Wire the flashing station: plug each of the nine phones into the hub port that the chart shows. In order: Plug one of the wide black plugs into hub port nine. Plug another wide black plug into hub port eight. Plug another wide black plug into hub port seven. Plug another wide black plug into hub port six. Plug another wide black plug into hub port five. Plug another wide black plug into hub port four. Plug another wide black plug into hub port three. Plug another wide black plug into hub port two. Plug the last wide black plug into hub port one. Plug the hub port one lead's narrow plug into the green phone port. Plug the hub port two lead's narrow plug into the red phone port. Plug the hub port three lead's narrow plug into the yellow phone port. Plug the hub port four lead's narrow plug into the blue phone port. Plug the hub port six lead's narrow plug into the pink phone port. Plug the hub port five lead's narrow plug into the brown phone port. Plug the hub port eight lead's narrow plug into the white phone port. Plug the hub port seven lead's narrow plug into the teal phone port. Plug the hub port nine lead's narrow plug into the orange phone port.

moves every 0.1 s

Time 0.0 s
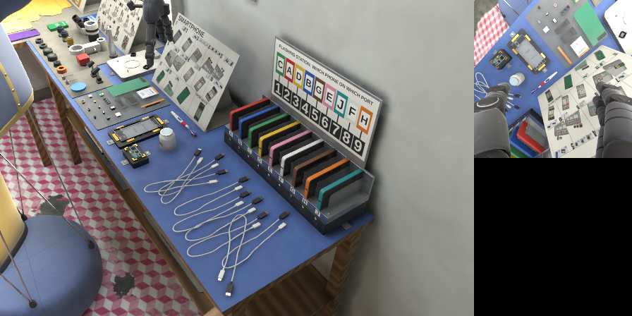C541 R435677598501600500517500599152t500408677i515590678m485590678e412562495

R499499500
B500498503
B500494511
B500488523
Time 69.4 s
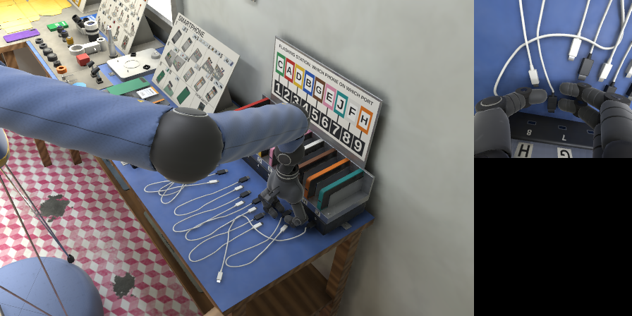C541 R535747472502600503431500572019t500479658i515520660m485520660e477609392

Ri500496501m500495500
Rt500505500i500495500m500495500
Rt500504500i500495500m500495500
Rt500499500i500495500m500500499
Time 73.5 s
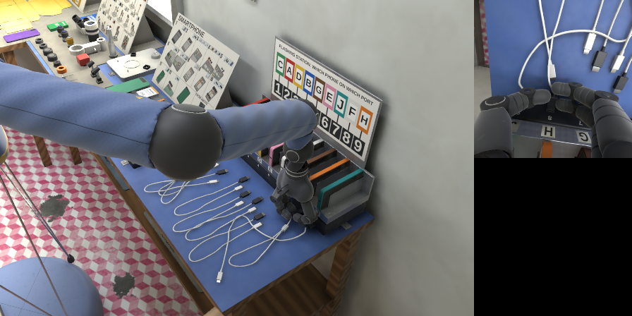C541 R542742468505600501433503574004t500485658i515506658m485516660e476606391

hold
R500498501t500512493i500493496m500488494
R501498502t500515491i500491495m500486493
R502498502i500491495m500485493
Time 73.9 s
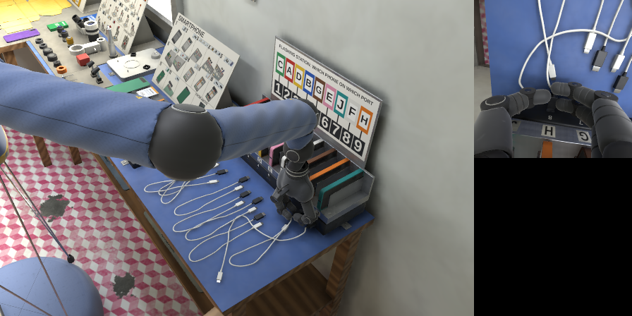C541 R542742468505600501433503574003t500485658i515505658m485516660e476606391

R502498503t500515491
R503498504i500491495
R503498505
R504498505m500484492
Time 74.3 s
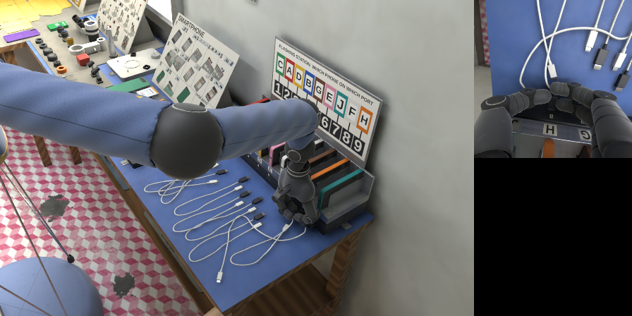C541 R543742468505600501433503575002t500485658i515504658m485516660e477607392

R504498505
R504498505
hold
hold
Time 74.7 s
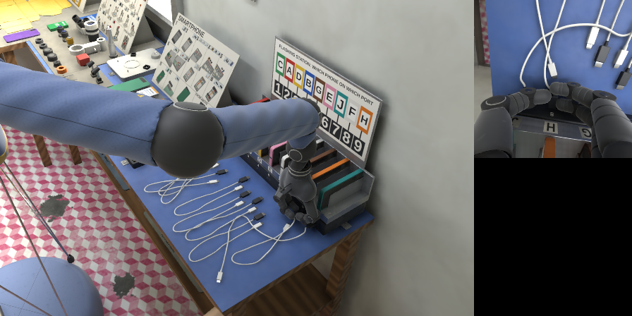C541 R544742469505600501433503574002t500485658i515504658m485516660e477607393

hold
R500497503t500515491
R499498502500500500500t500511493i500497497m500488494
R499498502t500501498i500507500m500496498
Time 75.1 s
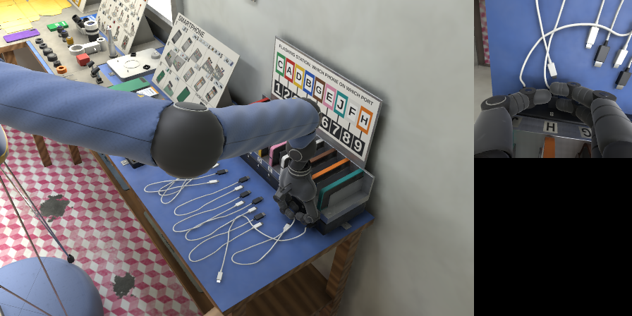C541 R544742469505600501434503575002t500485658i515504658m485516660e477607393

Rt500495500i500514502m500502500
R499497502t500494501i500514502m500503500
Rt500494501m500504500
Rt500497500i500504500
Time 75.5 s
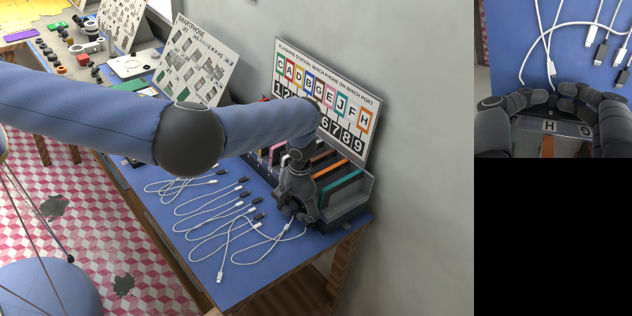C541 R544741470505600501433503575016t500480659i515518660m485518660e477607393

Rt500499500m500501500
R497497500t500499500i500501500m500501500
R492489498
R485481498500501500500
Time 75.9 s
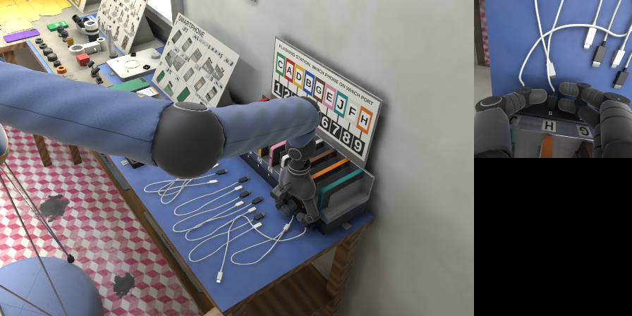C541 R543741470505600501433503575019t500479659i515520660m485520660e477606392

R470484500501503500500
R457493503501505501500e492498483
R453499505501505501500
R455500506501504501500
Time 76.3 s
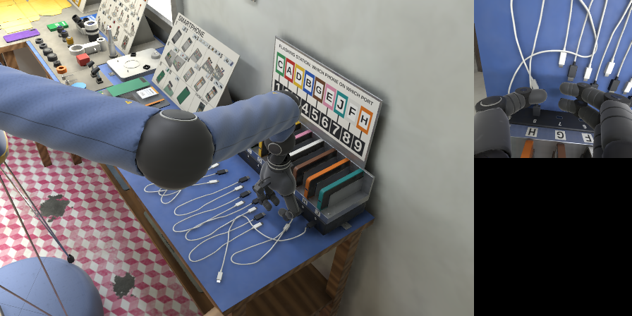C541 R528736470506600502438502578019t500478659i515520660m485520661e473604383

R464503504501503502500
R475503503
R487501502
hold
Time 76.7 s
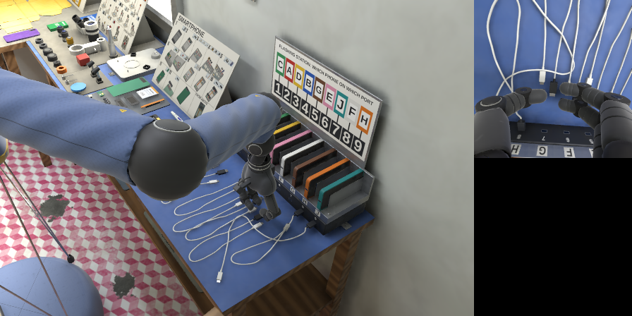C541 R517738471504600503440500580019t500478659i515520660m485520661e471606380

R498499500500500500500
hold
hold
R503505503500507501500
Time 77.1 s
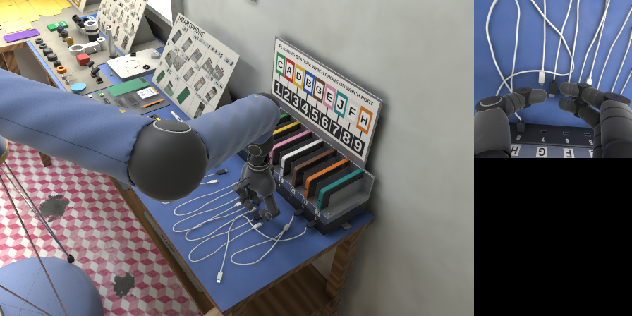C541 R516738471504600503440500580019t500478659i515520660m485520661e471606380

R506512505499512502500
R505515505499509501500
R502512502
R499507499
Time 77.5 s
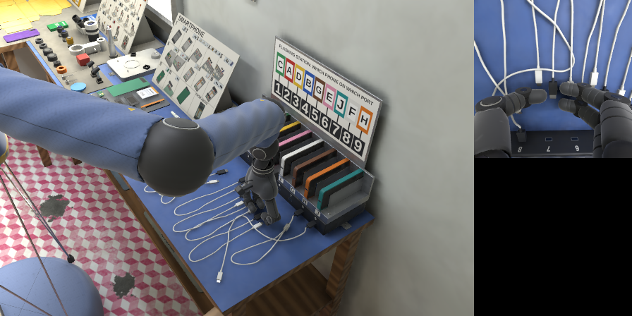C541 R519744473503600502450500587019t500478659i515520660m485520661e473609384

R498503499
R498500500500500500500
hold
hold
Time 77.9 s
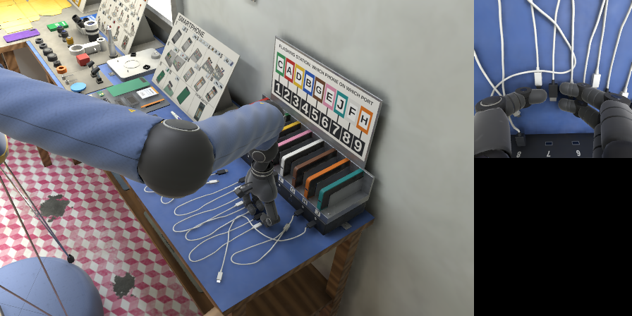C541 R518745472503600502450500587019t500478659i515520660m485520661e473609384

hold
Ri500501501
hold
Rt500505500i500496500m500494499
R500498500i500495500
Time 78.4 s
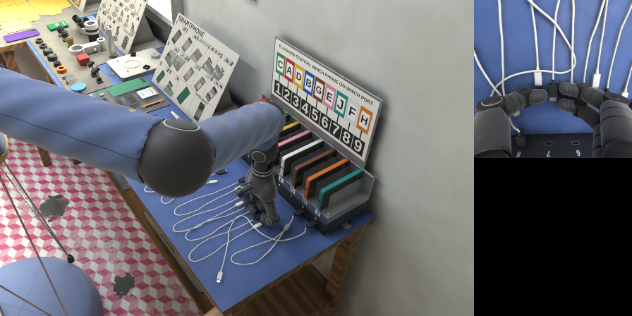C541 R518745473503600502450500586015t500480659i515518660m485518660e473609384

R500499499t500505500m500495500
Rt500504500i500495500m500495500
Rt500503500i500495500m500495500
Rt500498500i500500501m500495500
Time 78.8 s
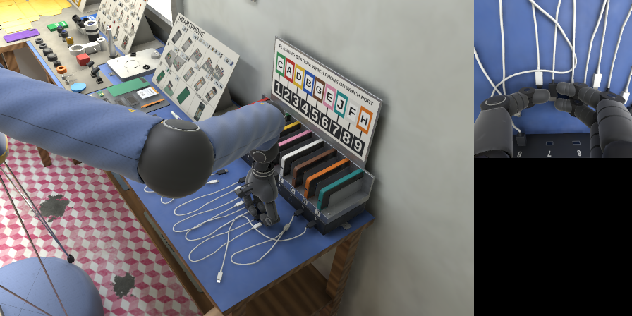C541 R519745472503600502450500586008t500483659i515514661m485513661e473609384

Rt500501498i500499499m500499499
Rt500504497i500497498m500498498
Rt500507496i500496497m500498497
Rt500506497
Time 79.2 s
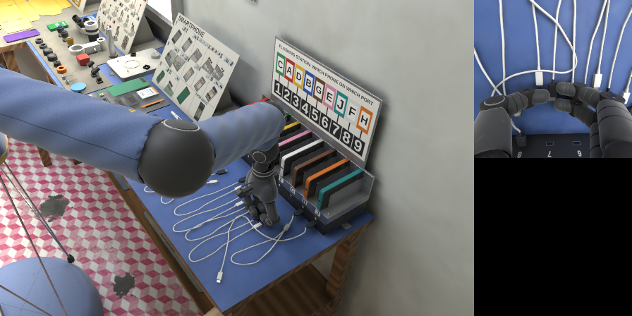C541 R519745472503600502450500586008t500483658i515514660m485513660e473609384

R504497504t500506497i500495498m500496498e503497507
R512496509
R519496514
R521498514
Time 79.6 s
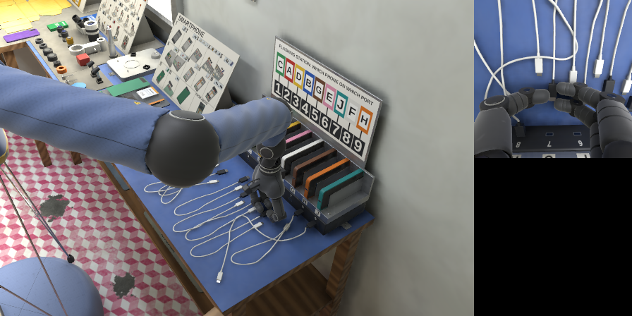C541 R525745476502600502450500586008t500483659i515514660m485513660e475608389

R520499514m500497498
R517499511
R511499508
R504499503
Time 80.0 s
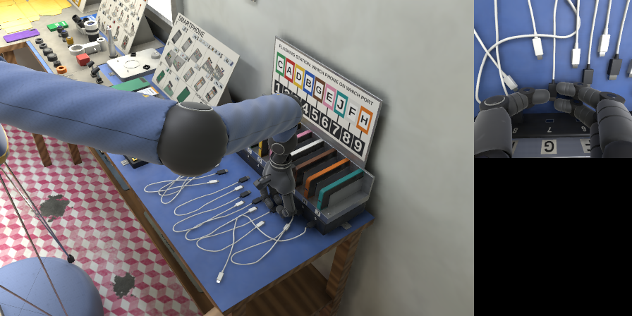C541 R531745480502600502450500586008t500483659i515514660m485513660e478609396

hold
R499498500
hold
hold
Rt500504498i500497498m500498499
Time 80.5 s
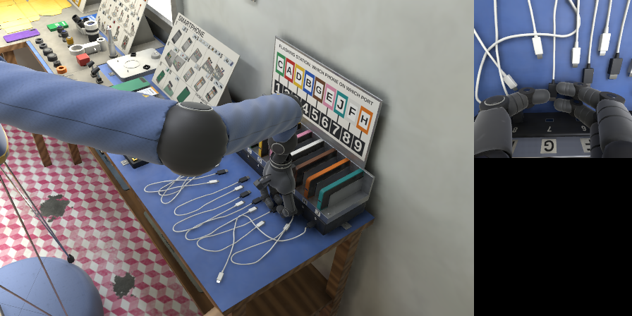C541 R531745480503600502450500586008t500483659i515514660m485513660e478609396

Rt500501500i500499500m500499500
Rt500499500i500501500m500501500
Rt500497500i500503500m500503500
Rt500496500i500504500m500504500
